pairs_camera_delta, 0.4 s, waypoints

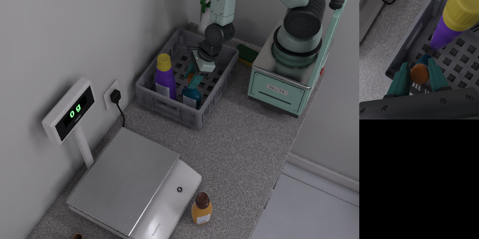R 38 -136 1508, -39 61 69, -25 -79 55, 36. Camera 1334, -1 -57 -82

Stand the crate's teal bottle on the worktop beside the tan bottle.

position x=+0 y=-3 z=-5 rotation rx=+0.0 ry=+0.0 rz=-0.1 grip=-36
